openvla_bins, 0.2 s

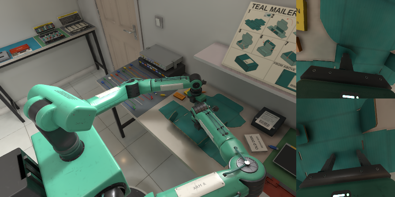R 317 183 1040, 29 58 76, 59 51 -63, 70. L 314 61 1149, 22 76 61, 58 40 -71, 0. Base. Camera 895, -10 -72 -69

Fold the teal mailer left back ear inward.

128 128 128 128 128 128 162 129 101 136 160 133 117 1 128 128 128
